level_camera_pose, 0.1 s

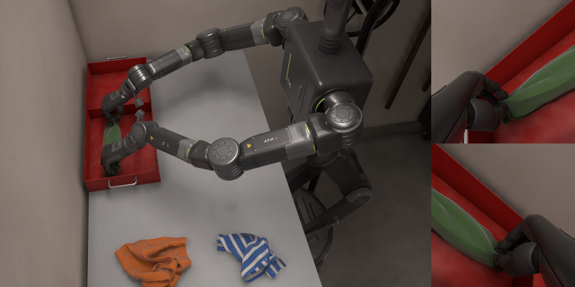R -383 1185 1040, -12 99 -3, -96 -12 -25, 0, tips 15 38 125, 21 52 126, 1 51 125, -13 47 122, -28 49 109. L -348 1185 838, -13 99 -1, 99 13 10, 0, tips 16 -53 119, 24 -61 127, 3 -56 125, -13 -52 122, -28 -53 109. Base. Camera 1234, 0 79 62, 100 0 0
R404796510488599497404488475000t500500500i500500500m500500500r500500500l500500500 L413796460487599499599513510000t500500500i500500500m500500500r500500500l500500500 B500500500

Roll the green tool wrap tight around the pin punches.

R405798510490599497404489475000t506544475i497473486m503488493 L414798460488599499599512510000t504478487i495526488m501511495
